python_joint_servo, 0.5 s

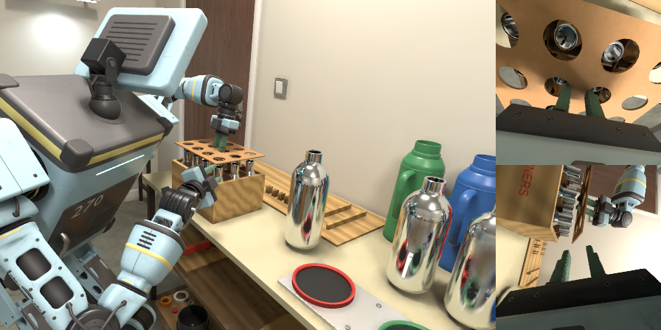R joints 67 3 -62 119 49 -33 57, 325 222 205, 1 100 7, -44 -6 90, 30. L joints 87 121 -43 130 126 -94 75, 240 449 208, -11 -19 -98, 85 -53 0, 24. Torso joints 336. Base. Camera 677 -617 542, -27 91 -32, 95 31 8
right.servo_j([1.162, 0.045, -1.085, 2.082, 0.862, -0.582, 1.000])
right.gripper.move(0.030)
left.servo_j([1.516, 2.118, -0.749, 2.271, 2.195, -1.639, 1.302])
left.gripper.move(0.024)
torso.move(0.336)
base.move(0.000, 0.000, 0.000)

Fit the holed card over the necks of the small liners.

right.servo_j([1.102, -0.037, -1.057, 2.076, 0.839, -0.692, 1.148])
left.servo_j([1.515, 2.117, -0.748, 2.271, 2.195, -1.639, 1.303])
left.gripper.move(0.014)
